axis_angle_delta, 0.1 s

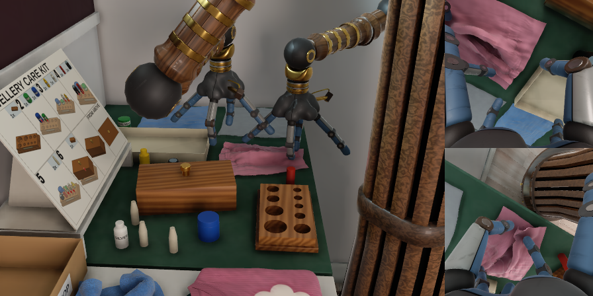R 332 20 29, 0 0 -100, -61 79 0, 36, tips 0 -28 179, 146 0 157, 0 27 179, -144 0 159. L 472 176 81, 0 0 -100, -61 79 0, 123, tips 0 71 179, 145 0 159, 0 -71 179, -146 0 158. Base. Camera -606 882 652, 75 -49 -44, -55 -83 -1

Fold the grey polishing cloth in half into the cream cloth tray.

right position: 0.1 0.0 1.8; gripper: 6.5; thumb: 0.0 -1.7 0.0; index: -0.1 0.0 0.1; middle: 0.0 1.7 0.0; ring: -0.2 0.0 -0.2
left position: 0.8 -0.5 0.8; rotation: -0.12 -0.65 0.75 0.3; gripper: 12.4; thumb: 0.0 0.0 0.0; index: 0.1 0.0 -0.1; middle: 0.0 0.0 0.0; ring: 0.0 0.0 0.1
base: 0.0 0.0 0.0
